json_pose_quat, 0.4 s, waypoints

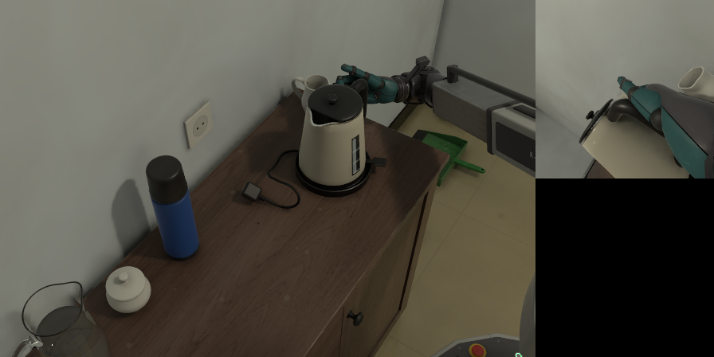R 647 -165 971, -11 98 16, 99 10 9, 0, tips 65 96 80, 23 77 108, 5 79 113, -13 73 109, -31 65 95. Camera 137 808 1959, 41 -52 -75, -81 -58 -4
{"arm": {"position": [0.647, -0.165, 0.971], "rotation": [0.543, -0.411, -0.503, -0.533], "gripper": 0.000, "thumb": [0.065, 0.096, 0.080], "index": [0.023, 0.077, 0.108], "middle": [0.005, 0.079, 0.113], "ring": [-0.013, 0.073, 0.109], "little": [-0.031, 0.065, 0.095]}}

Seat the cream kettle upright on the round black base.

{"arm": {"position": [0.645, -0.176, 0.971], "rotation": [0.546, -0.409, -0.501, -0.533], "thumb": [0.064, 0.095, 0.080], "index": [0.024, 0.089, 0.110], "middle": [0.005, 0.093, 0.116], "ring": [-0.014, 0.088, 0.111], "little": [-0.033, 0.076, 0.096]}}
